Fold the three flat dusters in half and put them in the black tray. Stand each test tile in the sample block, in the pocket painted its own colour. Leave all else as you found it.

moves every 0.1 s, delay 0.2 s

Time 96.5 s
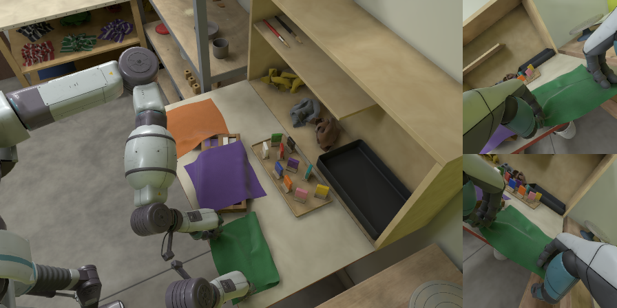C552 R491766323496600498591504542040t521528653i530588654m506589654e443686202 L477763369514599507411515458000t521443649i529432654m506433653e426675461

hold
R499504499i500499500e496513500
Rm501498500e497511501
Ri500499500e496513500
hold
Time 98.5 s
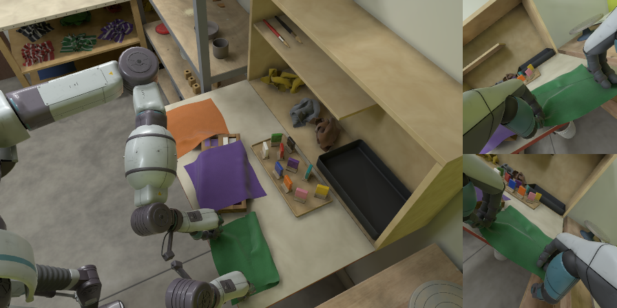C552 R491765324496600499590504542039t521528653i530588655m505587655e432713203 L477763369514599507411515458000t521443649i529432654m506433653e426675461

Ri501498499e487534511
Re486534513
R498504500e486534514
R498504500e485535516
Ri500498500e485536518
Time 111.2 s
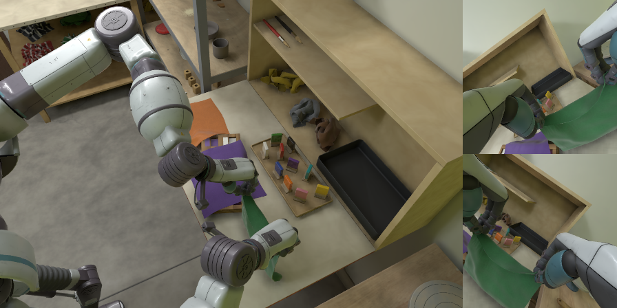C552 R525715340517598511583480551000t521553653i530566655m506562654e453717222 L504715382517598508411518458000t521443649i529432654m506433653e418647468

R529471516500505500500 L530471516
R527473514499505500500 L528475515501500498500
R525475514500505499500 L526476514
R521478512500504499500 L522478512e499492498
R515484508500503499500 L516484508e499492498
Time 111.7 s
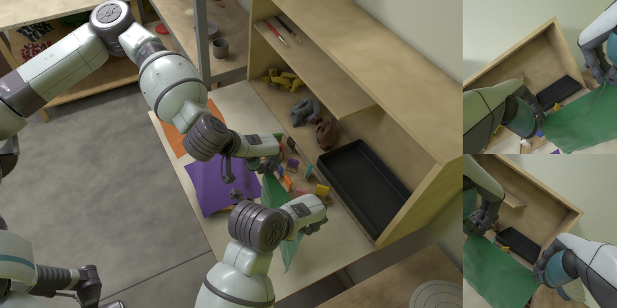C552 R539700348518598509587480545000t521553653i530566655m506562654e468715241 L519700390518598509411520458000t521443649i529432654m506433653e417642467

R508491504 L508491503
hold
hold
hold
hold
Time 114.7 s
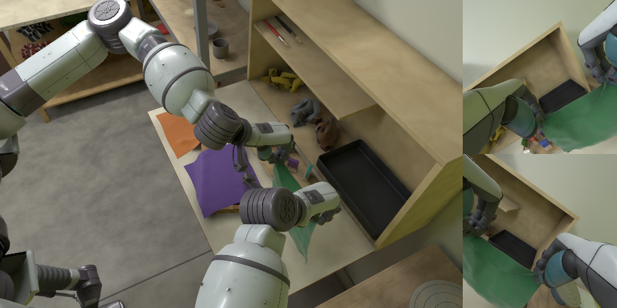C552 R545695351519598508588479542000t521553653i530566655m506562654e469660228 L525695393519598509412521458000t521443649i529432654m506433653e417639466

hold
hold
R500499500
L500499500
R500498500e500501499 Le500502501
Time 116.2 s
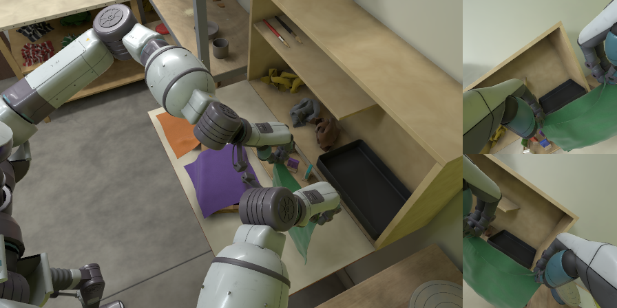C552 R545695351519598508589479541000t521553653i530566655m506562654e471666228 L525695393519598509412521458000t521443649i529432654m506433653e418646468

Re504518502 Le502515501
Re504516503 Le501513501
Re503516503 Le501513500
Re504517503 Le501514500
R499500500e504517503 Le501514500
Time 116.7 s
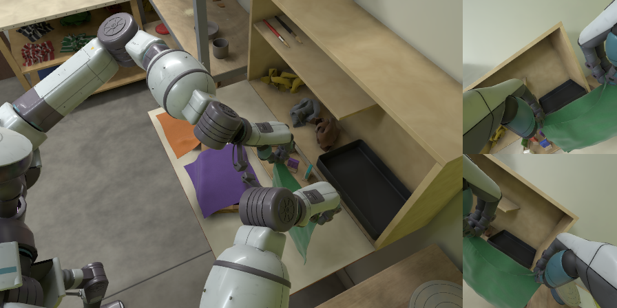C552 R545695351519598508589479541000t521553653i530566655m506562654e473674229 L525694393519598509412521458000t521443649i529432654m506433653e419652468

Re503515503 Le501513500
Re503514503 Le501512499
Re503515504 Le501512499
Re504515504 L500500500e501512499
Re503513504 Le501512499
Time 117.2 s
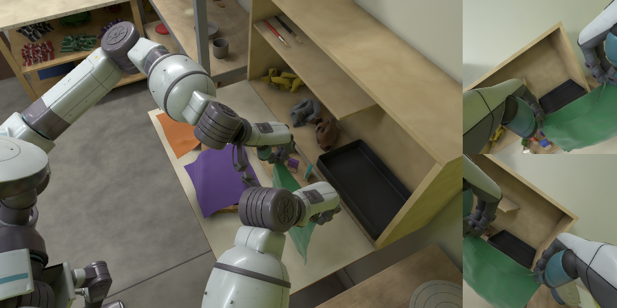C552 R545695351519598508589479541000t521553653i530566655m506562654e474682231 L525694393519598509411521458000t521443649i529432654m506433653e420659468

Re503513504 Le501512499
Re504514504 Le501512499
Re504513504 Le500510499
Re503512504 Le500511499
Re504514505 L499501500e501513499
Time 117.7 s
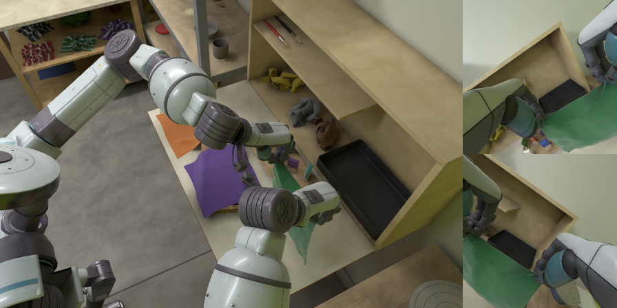C552 R545695350519598508589479541000t521553653i530566655m506562654e476689233 L525694393519598509411521458000t521443649i529432654m506433653e420665467

Re504515505 Le501513499
Re504515505 L500500500e501512498
R500501500e504514505 Le501512498
Re504512504 Le502510498
Re503509504 L500500500e501508499
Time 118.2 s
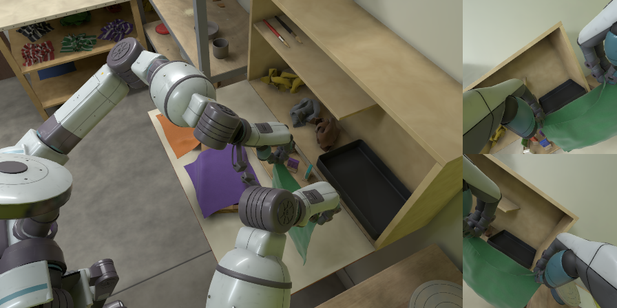C552 R545695350519598508589479541000t521553653i530566655m506562654e478696236 L525695393519598509411521458000t521443649i529432654m506433653e421671466

Re502507503 Le501507499
R500502500 L500502500
Re502506502 Le501505499
hold
hold
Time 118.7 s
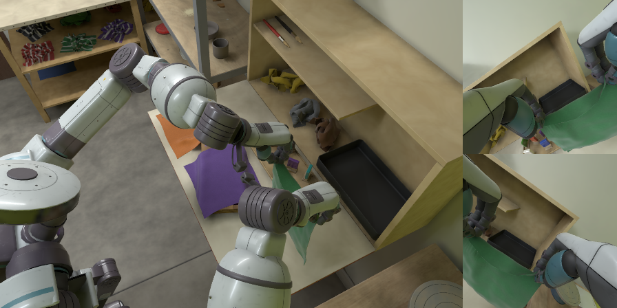C552 R545695351519598508589479541000t521553653i530566655m506562654e480700238 L525695393519598509411521458000t521443649i529432654m506433653e422675466

hold
hold
hold
hold
hold
hold
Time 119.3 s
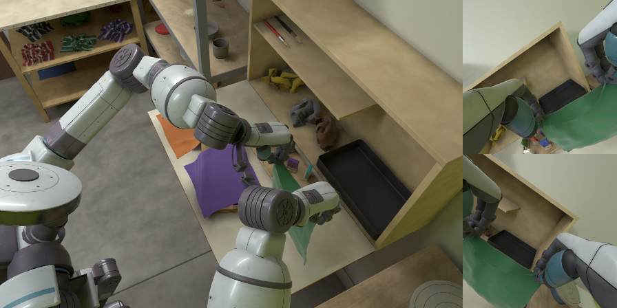C552 R545695351519598508589479541000t521553653i530566655m506562654e480701238 L525695393519598509411521458000t521443649i529432654m506433653e422676465

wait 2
R507500504502500497500 L507500504502500496500
R515500508504500493500 L515500509503500493500
R523500512505500491500 L522500514504500491500
R527500513505500490500 L526500516504500491500
R530499515504500490500 L529499518505500490500
R532499516504500490500 L531499519505500490500e501506502
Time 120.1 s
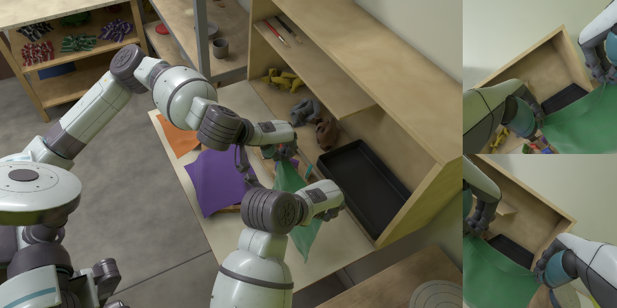C552 R550694353526596512587471540000t521553653i530566655m506562654e481703239 L530694396526596512413529459000t521443649i529432654m506433653e422677466

R534499518505500490500 L533498519505500490500e501505501
R536500519505500490500 L534498521505500490500e502506501
R537498518505500490500 L535498521504500490500e505508500
R537499519505500490500 L536499521504500490500e505509500
R536500519505500490500 L535499520505501490500
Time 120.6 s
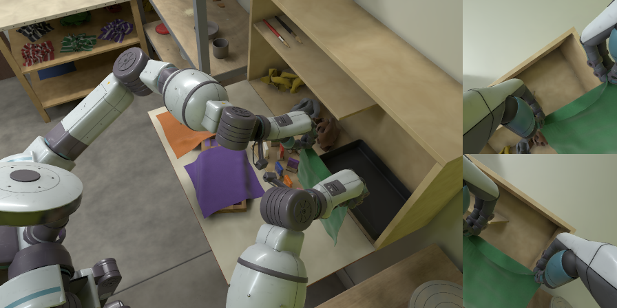C552 R567693362541589519581455538000t521553653i530566655m506562654e485706244 L546693405541589520419545462000t521443649i529432654m506433653e423680466

R536500518505500489500e509506515 L535500520505501490500
R534500517505500489500e508505514 L533501519505500489500
R532499515505500490500e508506514 L531500518504500489500
R528500514505500490500 L528500515505500490500
R526501512504500490500 L525501514504500491500
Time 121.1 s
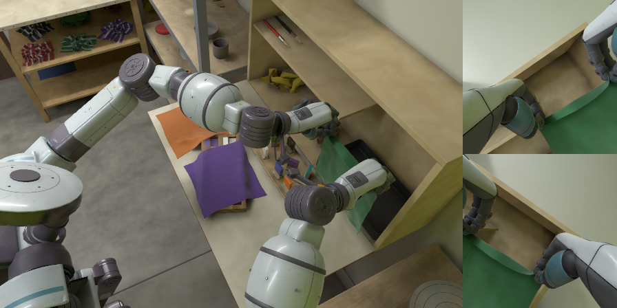C552 R585693371555580526572440534000t521553654i530566655m506562654e490708252 L565692416555580526428560466000t521443649i529432654m506433653e427685465

R524502511503500493500 L523502512503500493500
R523502511 L523502511e508507493
R521502510 L522503511e508504491
R520505510 L520503510e507503491
R519506508 L518505509
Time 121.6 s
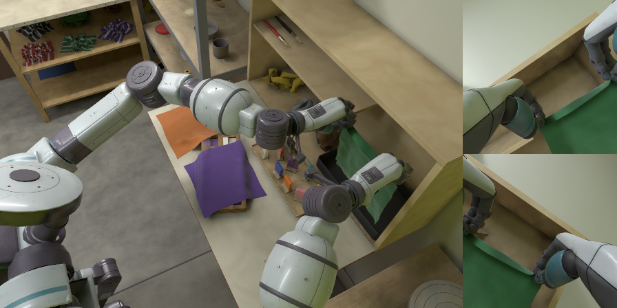C552 R599692378563571530564430530000t521552654i530566655m506561654e494712259 L578693422564571530436570470000t521443649i529432654m506433653e431690463

R517507508 L517506508
R514507506 L513507507
R510508505 L509508504
R505510503 L505510502
R502512501 L503512502
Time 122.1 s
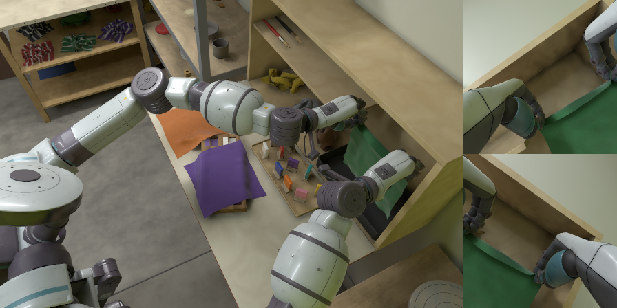C552 R608695382563571530564430530000t521552654i530566655m506561654e496713266 L587695427564571530436571470000t521443649i529432654m506433653e435693459

R502516500 L502516501
R502520500 L501520501e501507503
R501522501 L501522500
R501522500 L501522500
R501520501 L501521500
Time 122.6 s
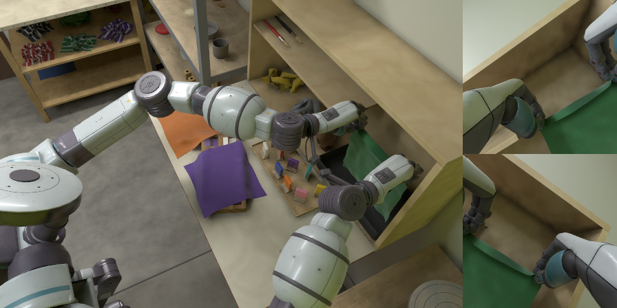C552 R610702383564571530564429530000t521552654i530566655m506561654e497716267 L589702427564571530436571470000t521443649i529432654m506433653e436697460

R502519501 L502519502
R504516502e500504500 L505516503
R508515503 L508515504
R511512505 L511512505
R512513507 L512513506e504506495
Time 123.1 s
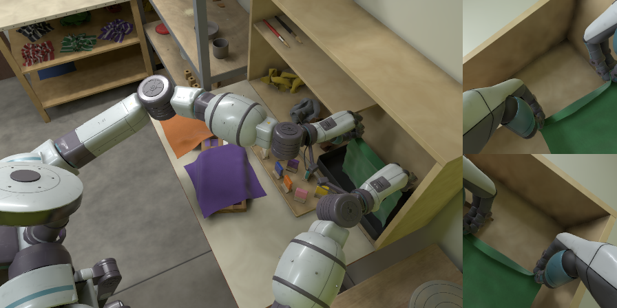C552 R611712383564571530564429530000t521552654i530566655m506561654e497721266 L590712428564571530436571470000t521443649i529432654m506433653e437702461

R512511508 L512511508
R511509506 L510508507
R506504504 L506505504
R502501501
hold
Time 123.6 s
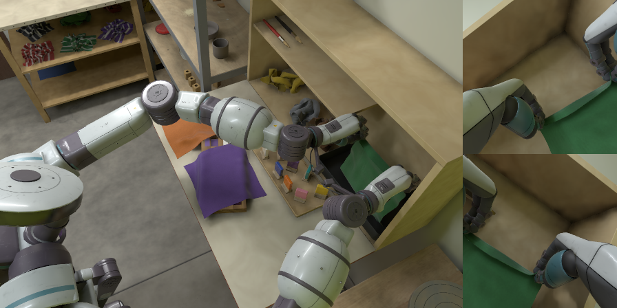C552 R616718386564571530564430530000t521552654i530566655m506561654e499723271 L595718431564571530436571470000t521443649i529432654m506433653e439705458

hold
hold
hold
hold
hold
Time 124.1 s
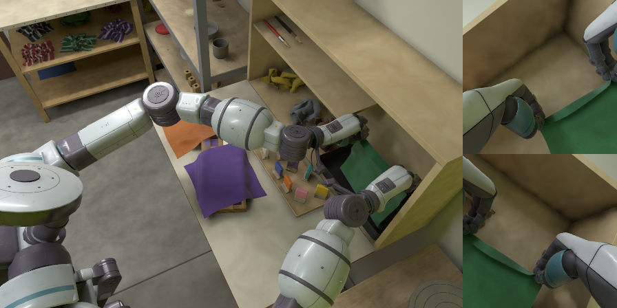C552 R617718387564571530564429530000t521552654i530566655m506561653e499723271 L596718431564571530436571470000t521443649i529432654m506433653e440706458

hold
hold
hold
hold
hold
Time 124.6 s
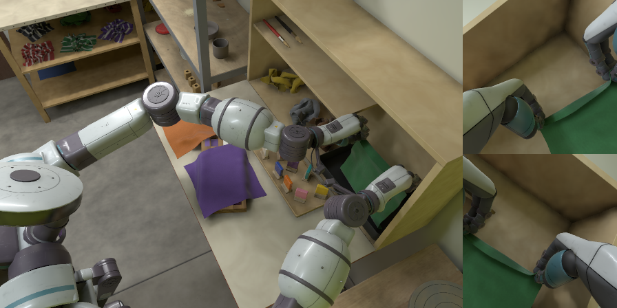C552 R617718387564571530564429530000t521552654i530566655m506561654e499723271 L596718431564571530436571470000t521443649i529432654m506433653e440706458

hold
hold
R504505502 L504505502
R508510504 L508511504
R512515506 L512517506
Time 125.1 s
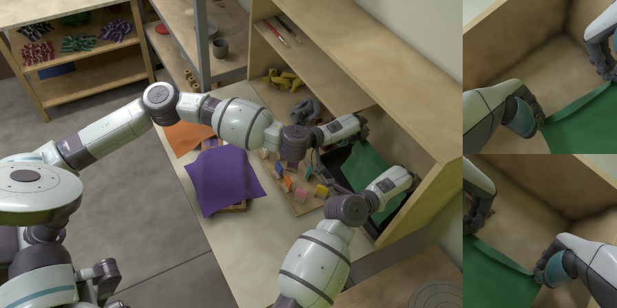C552 R617718387564571530564429530000t521552654i530566655m506561654e499723271 L596718431564571530436571470000t521443649i529432654m506433653e440706458

R514517506 L514520507
R514518507 L514520508e506510492
R514519507 L514520508
R514517507 L514519507
R514517507 L514520507
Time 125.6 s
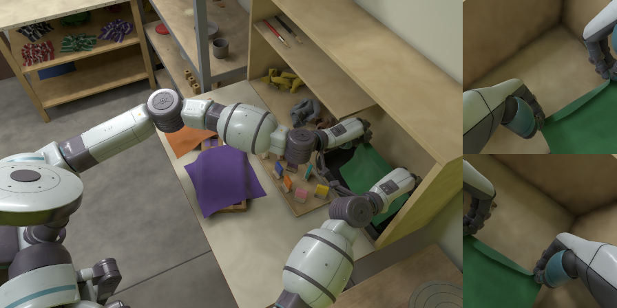C552 R622725389564571530564430530000t521552654i530566655m506561654e500726276 L602726434564571530436571470000t521443649i529432654m506433653e442711455

R514517509 L514516508
R514516509 L514515509
R513514511 L513514511
R513513510 L512513512
R510514510 L509513509
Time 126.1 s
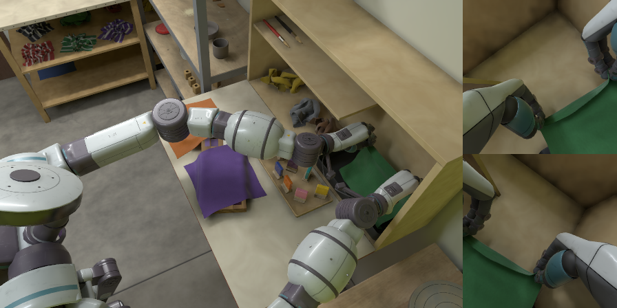C552 R629734394563571530564430530000t521552654i530566655m506561653e502730284 L609735438564571530436571470000t521443649i529432654m506433653e446717449

R507514506 L507513507500500500500e503506493
R502512503498500502500 L502510503499500503500e501500496
R498509498497501505500 L498508498498500505500e502497497
R494506495497501507500 L493506494497500507500
R490509492497500507500 L490507492497500507500
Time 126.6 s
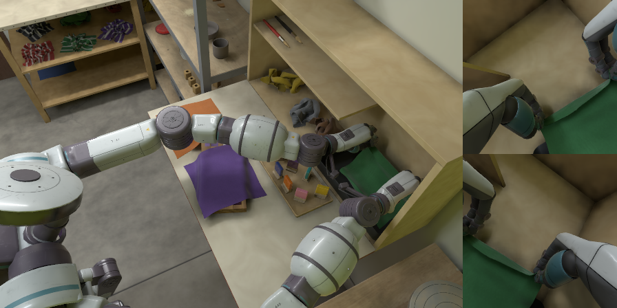C552 R634741397563572530565430531000t521552654i530566655m506561654e503732291 L613741442563572529435570469000t521443649i529432654m506433653e448721445

R489509491496500507500 L489507492496500508500
R488509490496500508500 L488508491496500508500
R487508491497500508500 L487507491496500508500
R487508490497500508500 L486508492496500508500
R487508491496500508500 L487508491496500508500
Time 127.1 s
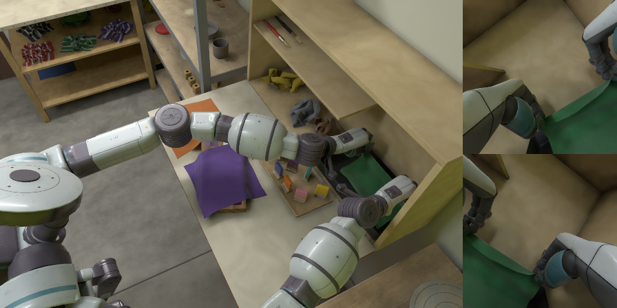C552 R629745394554580525573440534000t521553654i530566655m506562654e502728287 L608745438554580525427559466000t521443649i529432654m506433653e448719447

R488509492495500509500 L488509491496500509500
R487510492495500510500 L488510491496500510500e498494500
R487511491496500510500 L487511492496500510500
R487510491496500510500 L487510491495500509500
R488510491496500510500e499493497 L487510492495500509500
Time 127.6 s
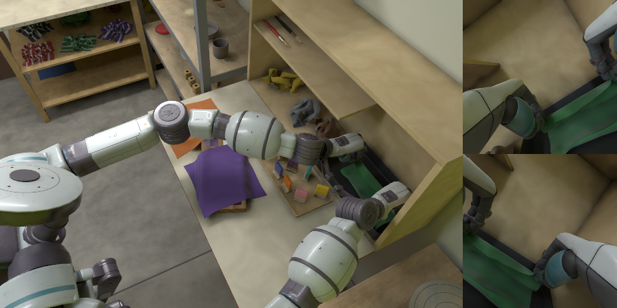C552 R622750389542589519580454538000t521553653i530566655m506562654e502725283 L601750434542589519420546462000t521443649i529432654m506433653e446718449

R489508494495500509500e499491500 L489509494495500510500
R491506495495500509500 L491507496496500509500
R495503498 L495503497497500506500
hold
R500501499
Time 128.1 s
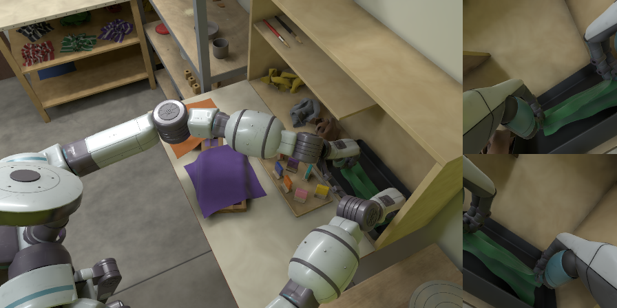C552 R615755385527595512586470541000t521553653i530566655m506562654e501722282 L594755430527595512414530460000t521443649i529432654m506433653e446717449

hold
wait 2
L500500500
hold
R501496500501500498500 L501496500502500497500
R502490501503500494500 L501491501504500493500
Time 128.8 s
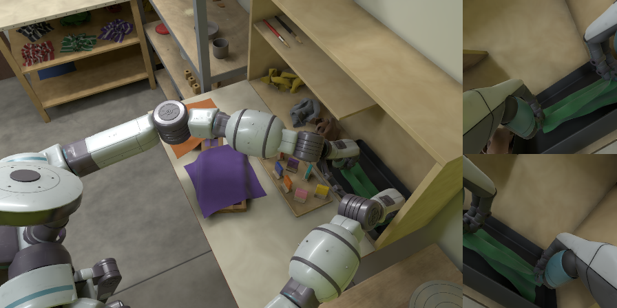C552 R615756385525596512587472541000t521553653i530566655m506562654e501721283 L594755429525596511413528459000t521443649i529432654m506433653e447717448

R502484502505500490500 L502484502505500490500
R502480503506500488500 L503480503505500489500e494492510
R503478503505500488500 L504477503505500488500e496491508
R504477502505500489500 L504476502505500489500e495492507
R503477503505499489500 L503477502505500489500e494494508
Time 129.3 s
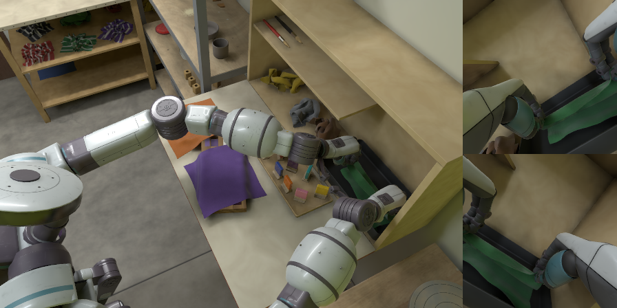C552 R616749386538591518582458538000t521553653i530566655m506562654e501722279 L596748431538591518418542462000t521443649i529432654m506433653e445716452

R503476501506500488500 L502476502506500488500e495494508
R500476500505500490500 L500476500505500490500e495494507
R497476498504500492500 L497475499504500492500e494492507
R493475498503500494500 L494474497503500494500e495490506
R491474496503500495500 L490475496502500495500e493488508
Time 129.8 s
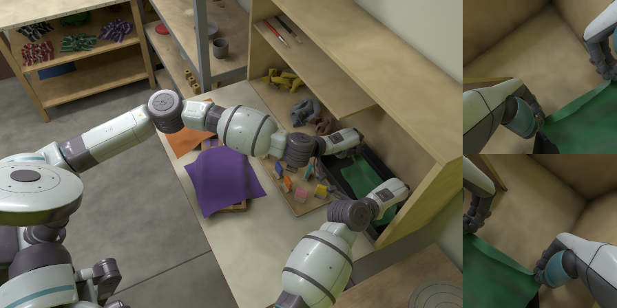C552 R618736387553581525573441534000t521553653i530566655m506562654e500723274 L597736431554580525427559466000t521443649i529432654m506433653e442712455

R488474495502500495500 L488475494502500495500
R488475493502500495500 L487474494502500495500
R486476494502500495500 L487476493502500495500
R488478493503500495500 L488477495503500495500
R489480495502500496500 L489480495e493488505
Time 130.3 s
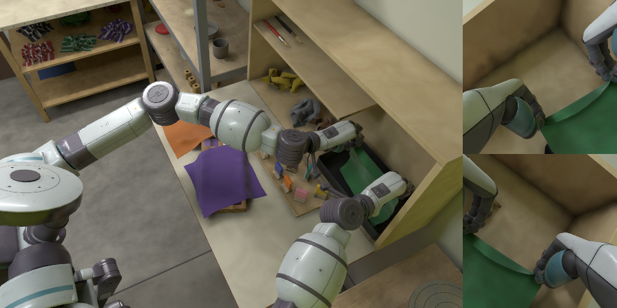C552 R613723384561574528567433532000t521553654i530565655m506561653e498722268 L592723429561574528433567468000t521443649i529432654m506433653e439707459

R491482495 L491481495501500498500
R491481496 L491482496
R491482496 L491484497
R492484497 L491483497
R492484496 L492484496
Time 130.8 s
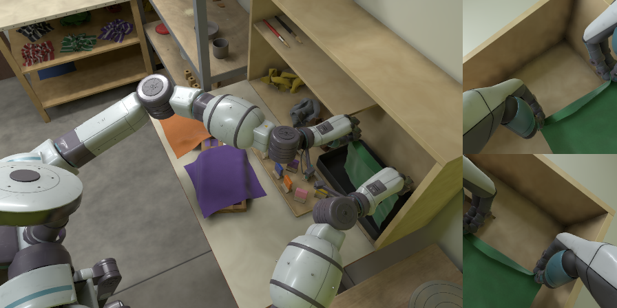C552 R608713382564571530564430530000t521552654i530565655m506561653e496720263 L587713427565570530436571470000t521443649i529432654m506433653e436702462

R493486496 L493486496e498489499
R494488497 L494489497
R496493498 L496492497
hold
hold
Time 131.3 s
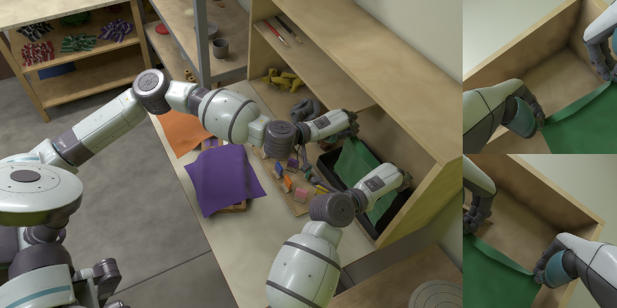C552 R604706380564571529564430530000t521552654i530565655m506561653e495717261 L583706425564570530436571470000t521443649i529432654m506433653e434698463

hold
hold
hold
hold
hold
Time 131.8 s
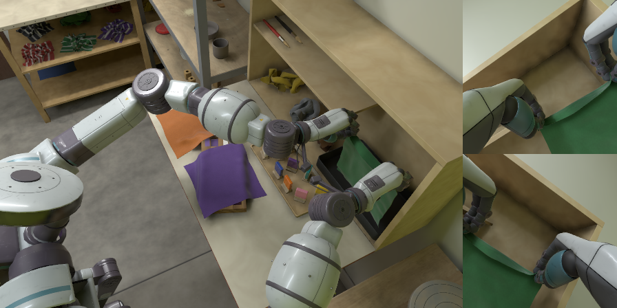C552 R604706380564571529564430530000t521552654i530565655m506561653e495717261 L583706425564570530436571470000t521443649i529432654m506433653e434697463

hold
hold
hold
hold
hold
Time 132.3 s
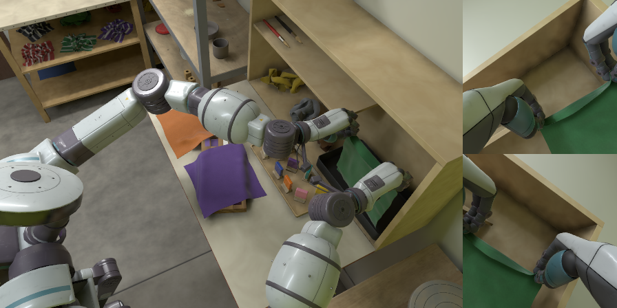C552 R604706380564571529564430530000t521552654i530565655m506561653e495717261 L583706425564570530436571470000t521443649i529432654m506433653e434697463

hold
hold
hold
hold
hold
